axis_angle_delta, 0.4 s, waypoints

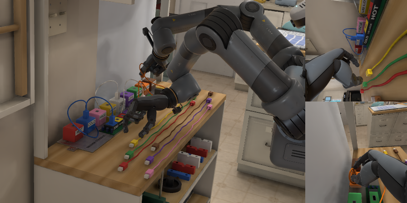R 645 -301 96, 63 -8 -77, -34 -92 -19, 4, tips 17 33 123, 25 62 125, 6 44 69, -13 41 62. L 531 150 49, 7 77 -64, -96 -11 -24, 18, tips 16 -22 123, 26 -70 124, 6 -44 75, -13 -40 66. Base. Camera 162 1356 607, 24 -91 -34, -95 -29 8

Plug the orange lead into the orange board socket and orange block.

right position: 0.3 0.2 -0.5; gripper: 0.0; thumb: 0.1 1.1 -0.3; index: -0.1 -1.0 -0.4; middle: 0.0 0.0 -0.3; ring: 0.0 0.0 -0.4
left position: 0.0 0.0 0.0; gripper: 1.8; thumb: 0.0 0.0 0.0; index: 0.0 0.0 0.0; middle: 0.0 0.0 0.0; ring: 0.0 0.0 0.0
base: 0.0 0.0 0.0
